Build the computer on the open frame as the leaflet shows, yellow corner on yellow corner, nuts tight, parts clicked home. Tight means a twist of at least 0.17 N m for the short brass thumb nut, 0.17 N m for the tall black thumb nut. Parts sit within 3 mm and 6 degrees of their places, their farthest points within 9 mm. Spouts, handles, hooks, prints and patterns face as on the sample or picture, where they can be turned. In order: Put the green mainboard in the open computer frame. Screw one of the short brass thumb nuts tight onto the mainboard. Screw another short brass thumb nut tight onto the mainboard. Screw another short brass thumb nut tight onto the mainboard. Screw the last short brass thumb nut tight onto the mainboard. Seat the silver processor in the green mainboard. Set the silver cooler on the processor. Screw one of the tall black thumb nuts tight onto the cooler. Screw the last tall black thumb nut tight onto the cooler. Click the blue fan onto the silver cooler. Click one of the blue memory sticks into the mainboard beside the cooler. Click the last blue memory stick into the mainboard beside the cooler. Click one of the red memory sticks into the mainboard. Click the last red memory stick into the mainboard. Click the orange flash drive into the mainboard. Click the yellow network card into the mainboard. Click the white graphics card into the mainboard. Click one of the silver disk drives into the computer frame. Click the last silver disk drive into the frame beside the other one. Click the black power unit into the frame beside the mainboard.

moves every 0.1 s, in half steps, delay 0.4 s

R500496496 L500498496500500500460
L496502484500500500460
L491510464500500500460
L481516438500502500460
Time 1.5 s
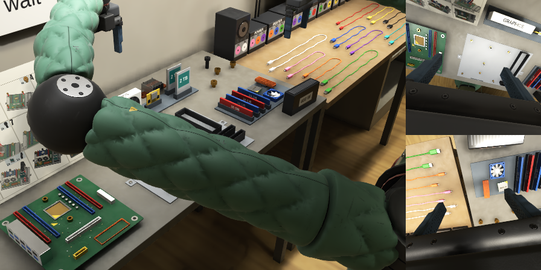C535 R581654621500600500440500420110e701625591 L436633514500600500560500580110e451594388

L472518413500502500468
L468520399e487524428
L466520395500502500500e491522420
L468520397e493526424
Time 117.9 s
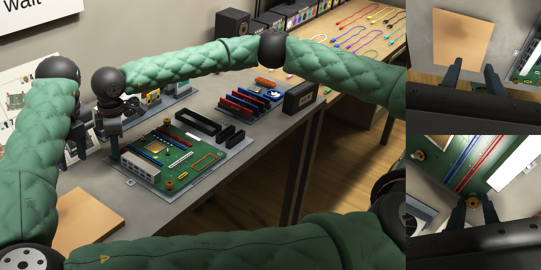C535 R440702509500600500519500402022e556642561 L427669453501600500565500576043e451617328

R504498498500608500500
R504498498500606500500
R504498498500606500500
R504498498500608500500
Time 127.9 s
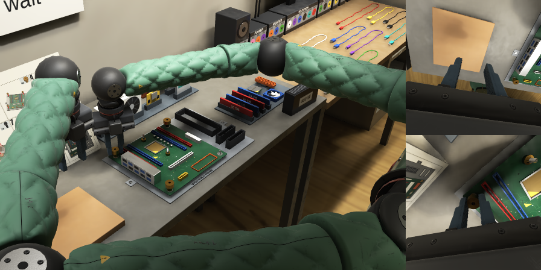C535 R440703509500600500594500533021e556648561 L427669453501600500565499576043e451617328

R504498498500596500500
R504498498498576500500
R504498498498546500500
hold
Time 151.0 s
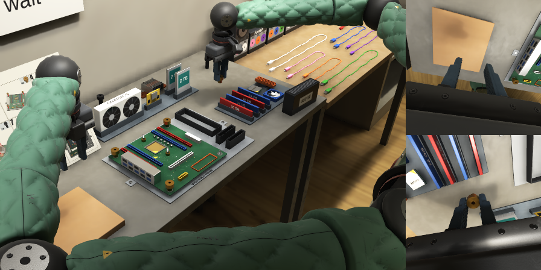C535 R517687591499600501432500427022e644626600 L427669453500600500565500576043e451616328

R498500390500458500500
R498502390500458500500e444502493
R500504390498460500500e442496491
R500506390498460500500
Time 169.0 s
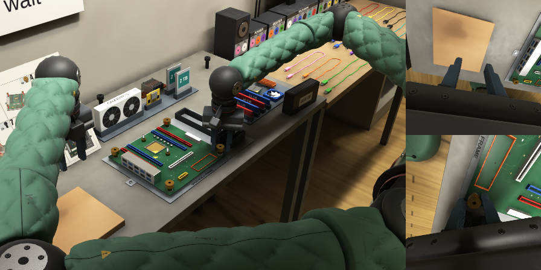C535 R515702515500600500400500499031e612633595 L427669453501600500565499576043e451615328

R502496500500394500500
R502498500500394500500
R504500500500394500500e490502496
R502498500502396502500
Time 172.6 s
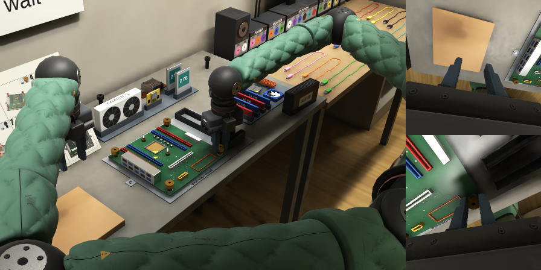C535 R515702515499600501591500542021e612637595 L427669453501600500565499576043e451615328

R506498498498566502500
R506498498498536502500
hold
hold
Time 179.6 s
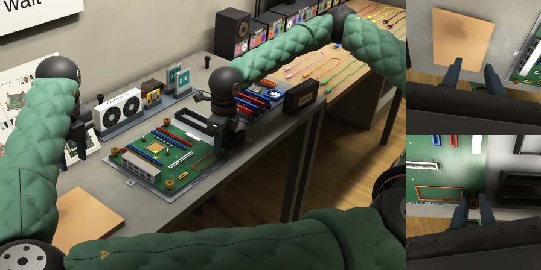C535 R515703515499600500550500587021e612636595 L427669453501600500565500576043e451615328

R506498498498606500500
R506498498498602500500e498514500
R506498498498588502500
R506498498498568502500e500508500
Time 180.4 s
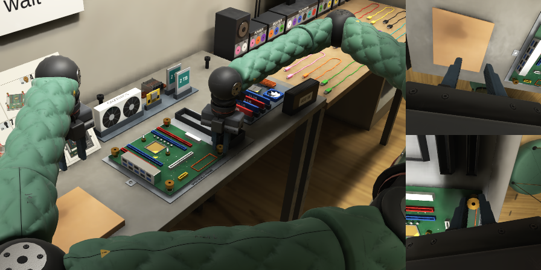C535 R515703515500600501589501454021e612638595 L427669453501600500565499576043e451615328

R504498500500500500500
hold
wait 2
R502498500500500500500
hold
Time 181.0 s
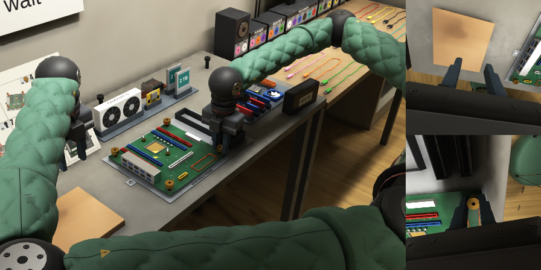C535 R515703515500600501584501445021e613638595 L427669453501600500565499576043e451615328

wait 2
R504498500500470500510
R504498498500440500500
R506498498500418500500
R504498500500402500500e494500498
R502498500500392500500
R502498500500392500500e492492498
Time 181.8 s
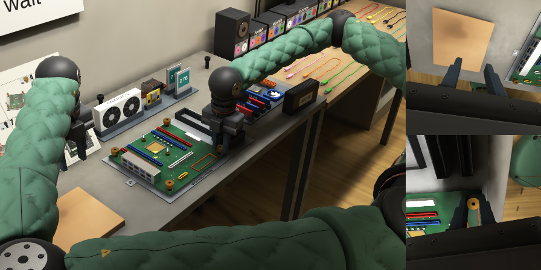C535 R515703515500600501588501453021e613639595 L427669453501600500565499576043e451615328

R504498500500394500500
R502496500500394500500
R502496500500394500500
R504498500500392500500e496496500
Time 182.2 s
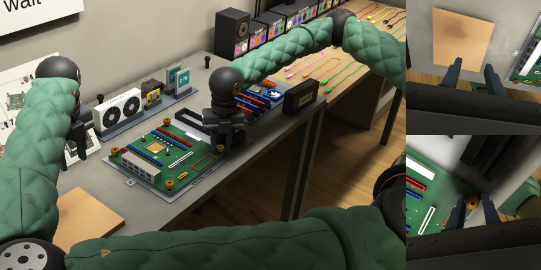C535 R515703515500600500598500522031e613638595 L427669453500600500565500576043e451615328

R504498500500394502500
R502496500500392502500
R502498500500394500500e492500498
R502498500502392500500
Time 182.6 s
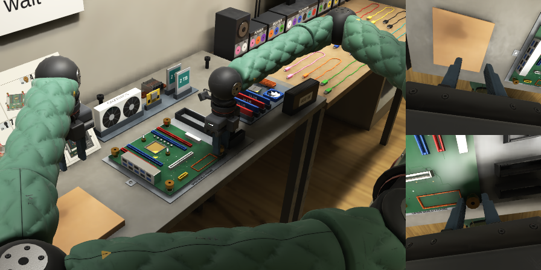C535 R515703515500600500551500586031e612637595 L427669453501600500565499576043e451615328

R502498500502392500500
R504498500500392500500e494500500
R504496500500394500500
R504496500500394500500
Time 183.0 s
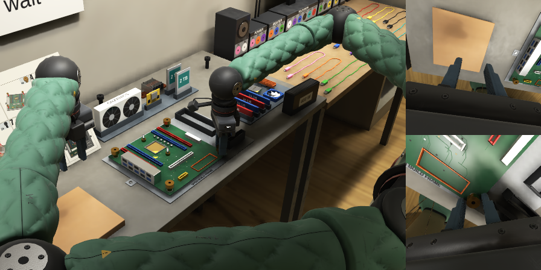C535 R515703515500600500473500596031e612635595 L427669453501600500565500576043e451615328

R502498500500392500500e494502498
R502496500500394500500
R502496500500410500500e496498500
R502498500500436500469
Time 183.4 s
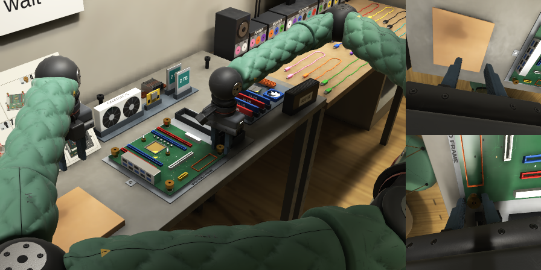C535 R515703515500600500412500547031e612634595 L427669453501600500565499576043e451615328

R502498500500490500500
R504498500500540500500
R506498502500576500500
R506498502500598500500e494504498
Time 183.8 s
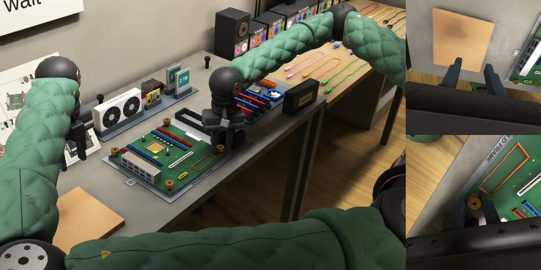C535 R515703515500600500404500472031e612633595 L427669453501600500565499576043e451615328

R506498502500606500500
R506498502500606500500
R506498502500608500500
R506498500500606500500e494508500
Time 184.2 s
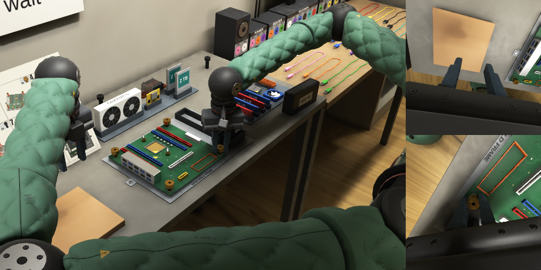C535 R515703515500600500400500491021e612634595 L427669453501600500565499576043e451615328

R506498500500606500500
R506498500500606500500
R508498500500604502500e496510498
R508498500500602502500e498504500
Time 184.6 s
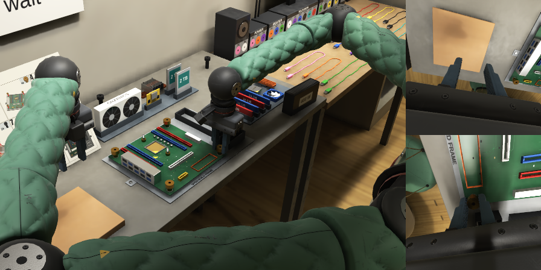C535 R515703515500600500424500565021e612635595 L427669453501600500565499576043e451615328

R508498500498594500500
R508498500498580498500
R508498500498566498500
R508498500498556500500
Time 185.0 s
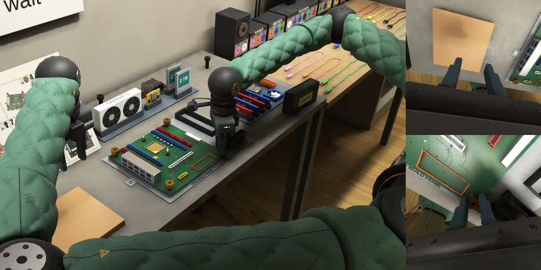C535 R515703515499600500493500600021e612635595 L427669453501600500565499576043e451615328

R508498500498552500500
R506498500498552498500e496504500
R506498500498552498500
R506498498498552500500
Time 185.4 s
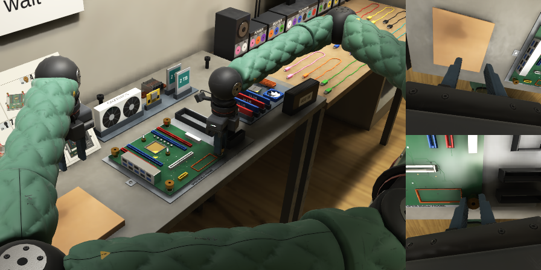C535 R515703515499600501551500586021e613636595 L427669453501600500565499576043e451615328

R506498500498552500500
R506498500498552500500
R506498500498552500500
R506498498498554500500e494504498
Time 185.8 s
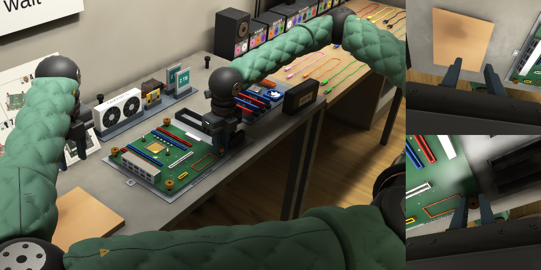C535 R515703515499600501580500560021e612637595 L427669453500600500565499576043e451614328

R506498498498552500500
R506498498498548500500
R506498498498538500500
R506498498498526500500
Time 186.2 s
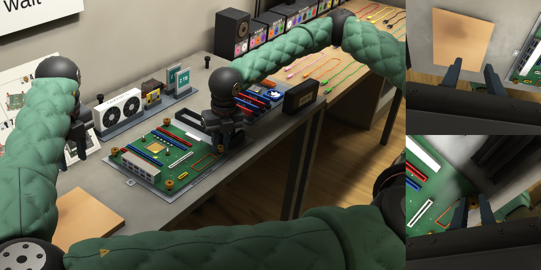C535 R515703515499600501597500526021e613638595 L427669453501600500565499576043e451615328

R504498500500490500500
hold
hold
hold
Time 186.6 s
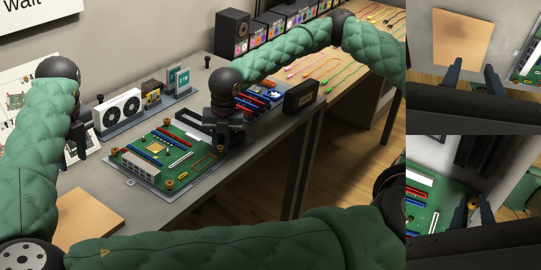C535 R515703515500600501600500493021e612638595 L427669453501600500565499576043e451615328

hold
R504498500500512500500
R504498500500522500500
R504498500500518500500
hold
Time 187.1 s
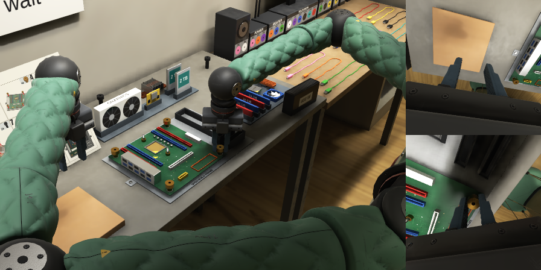C535 R515703515500600501600500497021e612638595 L427669453501600500565499576043e451615328

hold
R502498500500502500513
hold
hold
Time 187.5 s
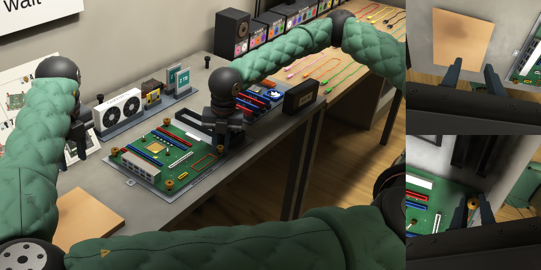C535 R515703515500600501599500488021e612639595 L427669453501600500565499576043e451615328

hold
hold
hold
R504470500
R506446506500496500500
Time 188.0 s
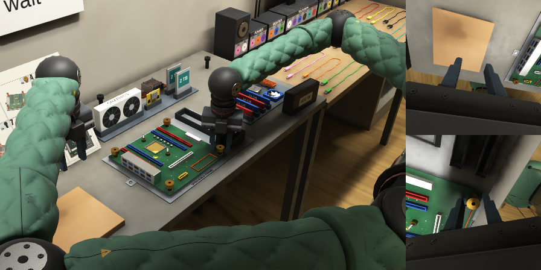C535 R515703515500600501599500487034e612639595 L427669453500600500565500576043e451615328

R512440524500480500500e520470506 Le496504512
R521446544500462500500e540470511
R529460563500448500500
R531474573500442500516
R531482579500438500500
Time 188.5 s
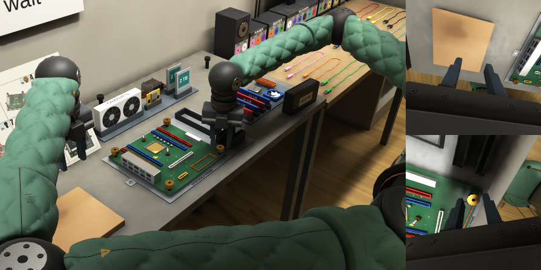C535 R515699515500600501599500487034e613636595 L427669453501600500565499576043e451615328

R533488579500436500500
R533492577500436500500e558500507
R533494577502434500500
R531496575502436500500
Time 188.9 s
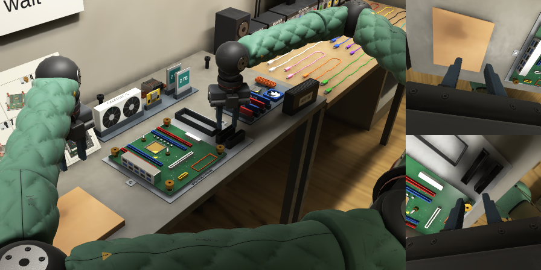C535 R520689528500600501597500524034e625631598 L427669453500600500565500576043e451616328

R531500577500436500500
R531498577500436500500
R533500575502438500500e546504501
R533502579502436500500e544500499
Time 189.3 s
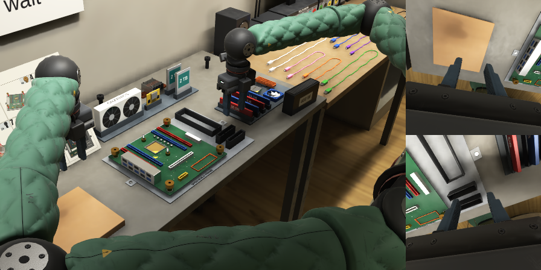C535 R526687546499600500574500567050e641631600 L427669453500600500565499576043e451615328

R531504575500436500500
R531506575500436500500
R529502577502436500500
R531506577502436500500
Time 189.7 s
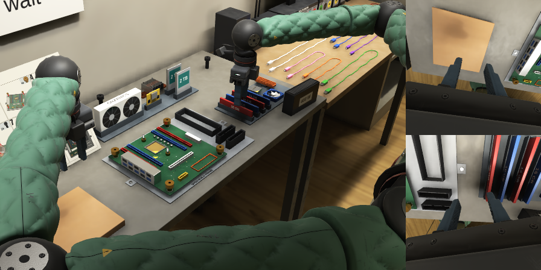C535 R533688563499600500534500594050e654632601 L427669453501600500565500576043e451615328

R533508575500436500500
R533510577500436500500e522504496
R531510575502438500500e518502498
R529514575502436500500e514506500
